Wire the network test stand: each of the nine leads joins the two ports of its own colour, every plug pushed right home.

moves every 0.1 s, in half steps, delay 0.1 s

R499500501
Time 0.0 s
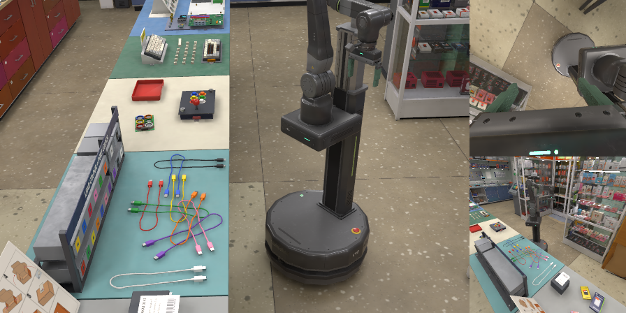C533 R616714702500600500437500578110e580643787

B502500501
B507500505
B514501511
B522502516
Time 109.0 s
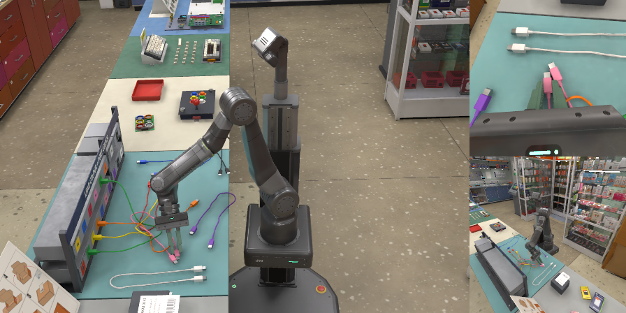C533 R442806570515576437403500476015e498694618

hold
R503502499
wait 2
R500484506
R500464515502502501500
R496442526500512500500
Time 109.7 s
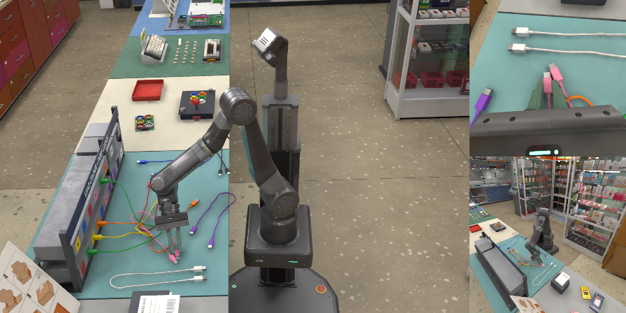C533 R442804570515577437403500476015e500693619

R494430532500524500500
R487424540500534500500
R481428546500538500500
R472436554500538500500
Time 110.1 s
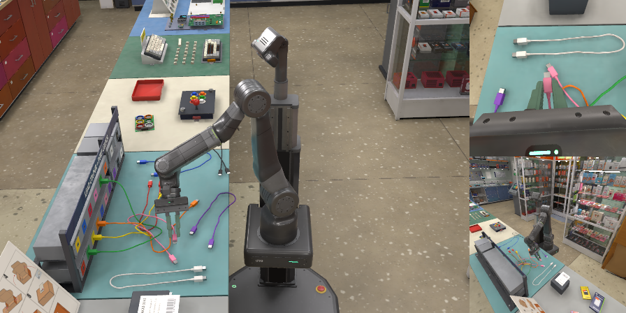C533 R440790578503577436400500495015e515689626

R467446559500538500500
R459456562500540500500
R456464566500540500500
R453468569502538501500
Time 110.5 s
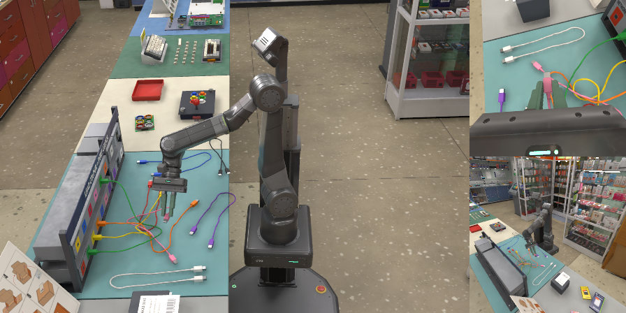C533 R432779591485576437403501524015e523687630

R451468568501538503500
R451470566501540503500
R453470567500540500500
R453468569500538500500
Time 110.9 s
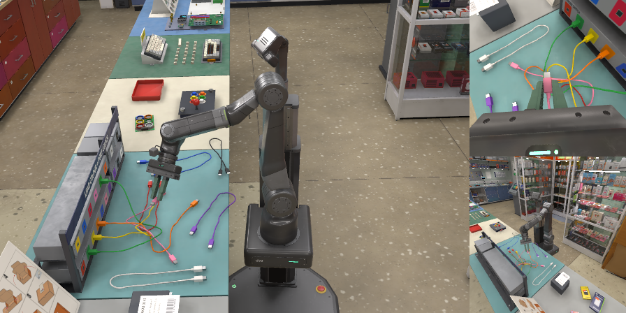C533 R421773605468577444414500550015e525687631

R451468568500538500500
R451470566502540501500
R451472566502540501500
R448480565501540503500
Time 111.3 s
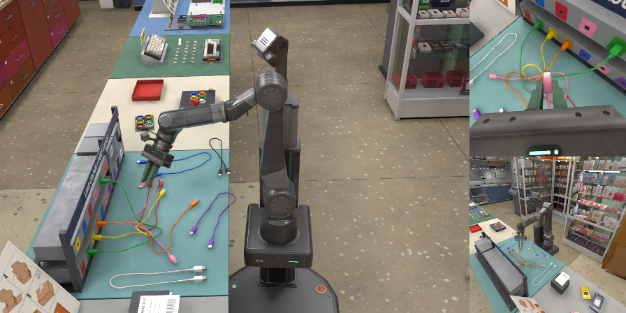C533 R411766620454577456431500573015e524687631

R444494562500538500500
R440518550500538500500
R440542535500540500500
R446560516502540501500
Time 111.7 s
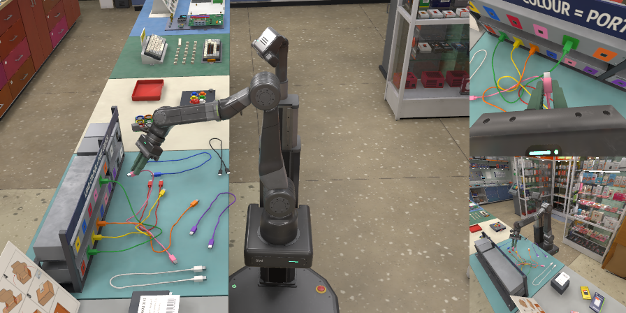C533 R398767633443577470455501589015e515688632

R452572506502540501500
R456576499501538503500
R459574497501538503500
R463566497500534500500
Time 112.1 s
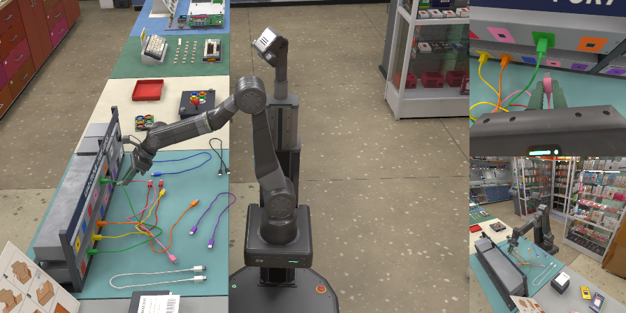C533 R387782635437577488482500598015e503691629

R468558494500528500500
R476548496499516502500
R482536496499506502500
R490520499500502500500
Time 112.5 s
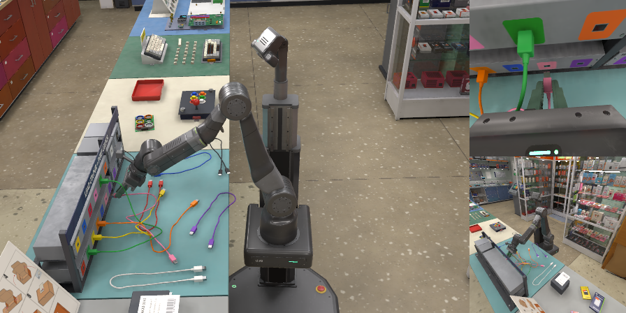C533 R381794634436577499499500600015e492695627

hold
hold
hold
hold
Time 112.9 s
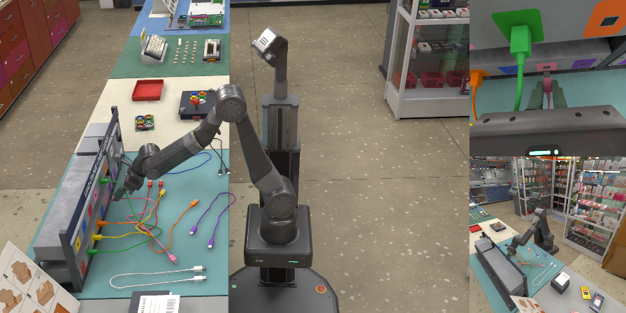C533 R380795634436577499499500600015e491695626

R496498499
R492498499501500498500
R489500501
R487498500
